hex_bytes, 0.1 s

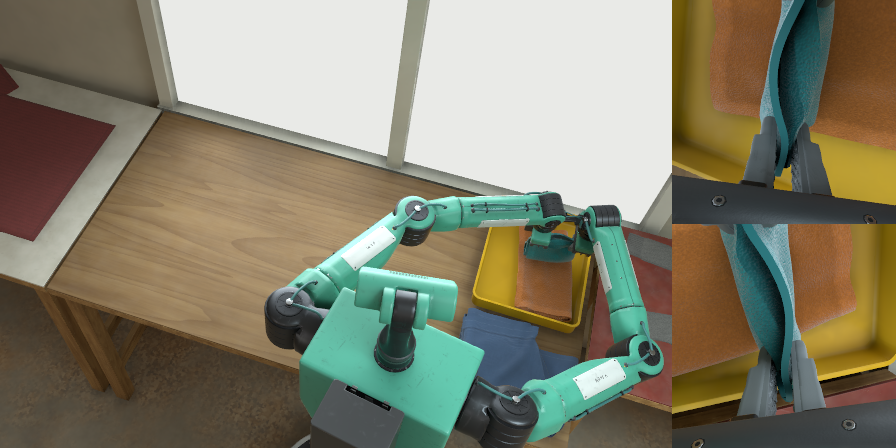R 718 1661 1157, -2 96 28, 23 -27 94, 12. L 619 1662 1178, 13 96 24, -24 27 -93, 12. Base. Camera 1780, 3 81 59, 100 -3 0

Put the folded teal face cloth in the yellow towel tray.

7FC7F8802800800800F1180180780380A8047F3EFD800800800
